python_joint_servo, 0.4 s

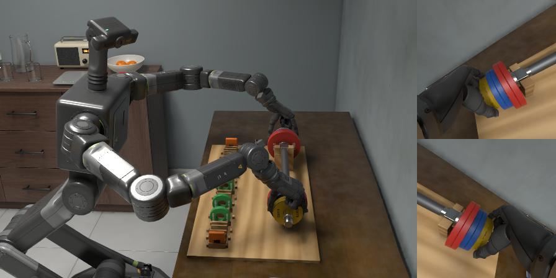R joints 82 41 -64 78 60 -66 36, 672 -239 110, 0 14 -99, 100 1 0, 63, tips 15 -8 124, 15 96 127, 6 45 62, -10 43 56, -22 42 51. L joints 90 48 -78 80 68 -59 38, 663 274 110, 0 -14 -99, -100 -2 0, 60, tips 14 4 125, 15 -98 126, 6 -45 62, -10 -43 56, -22 -42 51. Torso joints 191. Base. Camera 615 -1563 951, -12 90 -42, 99 12 -3
right.servo_j([1.426, 0.721, -1.112, 1.365, 1.053, -1.150, 0.626])
right.gripper.move(0.063)
right.move_thumb(0.015, -0.008, 0.124)
right.move_index(0.015, 0.096, 0.127)
right.move_middle(0.006, 0.045, 0.062)
right.move_ring(-0.010, 0.043, 0.056)
right.move_little(-0.022, 0.042, 0.051)
left.servo_j([1.573, 0.835, -1.367, 1.390, 1.193, -1.033, 0.667])
left.gripper.move(0.060)
left.move_thumb(0.014, 0.004, 0.125)
left.move_index(0.015, -0.098, 0.126)
left.move_middle(0.006, -0.045, 0.062)
left.move_ring(-0.010, -0.043, 0.056)
left.move_little(-0.022, -0.042, 0.051)
torso.move(0.191)
base.move(0.000, 0.000, 0.000)

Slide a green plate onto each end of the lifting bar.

right.servo_j([1.476, 0.783, -1.074, 1.464, 1.094, -1.254, 0.641])
right.gripper.move(0.071)
right.move_thumb(0.015, -0.014, 0.123)
right.move_index(0.015, 0.104, 0.125)
right.move_middle(0.006, 0.042, 0.070)
right.move_ring(-0.010, 0.042, 0.061)
right.move_little(-0.021, 0.039, 0.056)
left.servo_j([1.643, 0.883, -1.324, 1.472, 1.231, -1.147, 0.673])
left.gripper.move(0.070)
left.move_thumb(0.015, 0.011, 0.123)
left.move_index(0.015, -0.105, 0.124)
left.move_middle(0.006, -0.044, 0.072)
left.move_ring(-0.010, -0.042, 0.061)
left.move_little(-0.022, -0.040, 0.055)
